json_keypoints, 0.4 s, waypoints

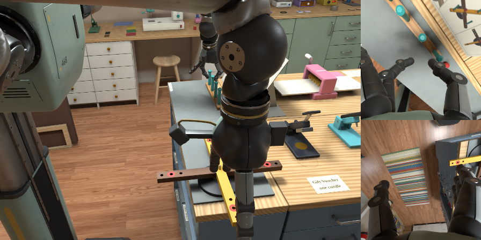R 483 -380 1204, 0 -1 -100, 0 100 -1, 126, tips 0 -75 145, 23 74 147, 0 74 147, -23 74 147. L 548 500 1010, 10 16 -98, 78 -63 -2, 27, tips 0 24 144, 23 -101 131, 0 -21 146, -23 -99 132. Base. Camera 401 -687 1544, 0 84 -54, 100 -1 -2
{"right": {"points": [482.7, -378.9, 1324.4, 483.2, -453.2, 1205.2, 483.0, -307.1, 1203.7], "thumb": [0.0, -75.3, 145.1], "index": [23.0, 73.7, 146.7], "middle": [0.0, 73.7, 146.7], "ring": [-23.0, 73.6, 146.7]}, "left": {"points": [536.2, 481.1, 1128.2, 566.6, 485.3, 1009.8, 530.1, 514.6, 1010.7], "thumb": [0.0, 23.6, 144.5], "index": [23.0, -100.5, 131.1], "middle": [0.0, -20.9, 146.2], "ring": [-23.0, -99.1, 132.3]}, "base": [0.0, 0.0, 0.000]}

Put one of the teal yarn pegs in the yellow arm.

{"right": {"points": [482.8, -378.7, 1324.7, 483.4, -452.9, 1205.4, 483.1, -306.8, 1204.0], "index": [23.0, 73.6, 146.8]}, "left": {"points": [532.7, 630.2, 1136.0, 570.6, 628.7, 1019.4, 538.4, 668.4, 1019.6], "thumb": [0.0, 25.1, 145.0], "index": [23.0, -102.9, 128.8], "middle": [0.0, -23.6, 146.3], "ring": [-23.0, -102.5, 128.3]}, "base": [0.1, 0.0, 0.000]}
